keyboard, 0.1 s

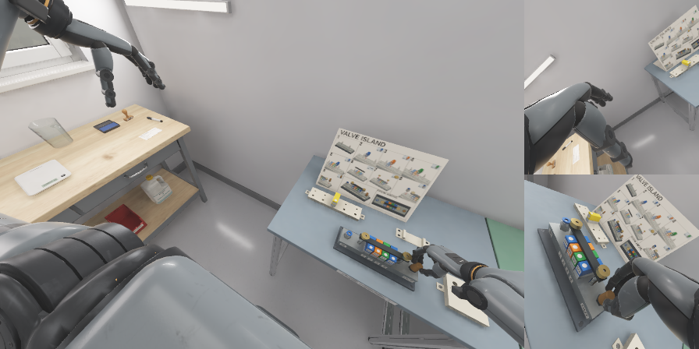R 528 635 171, 0 100 -1, 1 1 100, 12, tips 16 33 123, 25 63 124, 6 60 123, -13 40 65. L -295 168 420, 0 100 0, -51 0 -86, 96, tips 17 13 122, 29 -106 123, 6 -107 125, -18 -107 121. Base. Camera 720, 0 73 68, 100 0 0

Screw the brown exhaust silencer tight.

R> e9 x12 thumb 1 1 -1 index 0 -1 0 ring 0 0 -2
